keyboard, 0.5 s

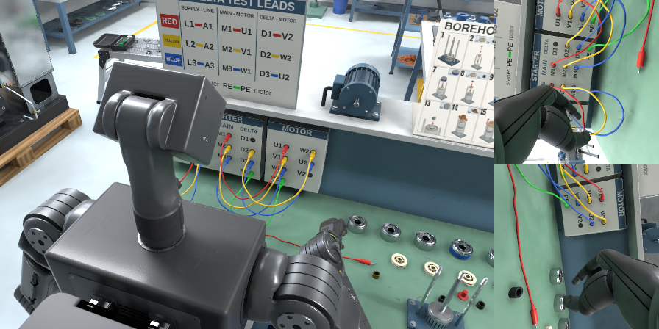R 260 775 686, 62 74 26, -11 -25 96, 11, tips 13 23 104, 12 56 106, 5 37 63, -8 34 56, -18 33 50. L -221 758 848, -33 74 59, -67 26 -70, 12, tips 13 -22 104, 13 -56 106, 5 -36 63, -8 -34 55, -17 -32 50. Base. Camera 889, 1 61 79, 100 -2 0

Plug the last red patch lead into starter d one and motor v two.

R> x1 B 3 -60 0.0
